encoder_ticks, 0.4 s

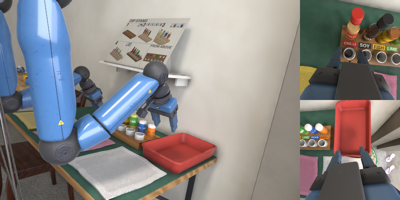R joints 14 3 133 14 -102 -17, 500 -268 162, 56 10 -82, 17 -98 0, 59. L joints 0 3 116 2 -85 -2, 557 207 81, 56 -3 -83, -5 -100 0, 51. Torso joints 662. Base. Camera -108 -700 384, 74 64 -19, 67 -73 15
2211,2077,3558,2209,883,1854,59,2045,2081,3366,2068,1085,2020,51,662,0,0,2048

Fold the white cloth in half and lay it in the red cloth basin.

2211,2075,3555,2209,886,1853,59,2046,2081,3362,2068,1089,2019,51,682,0,0,2048
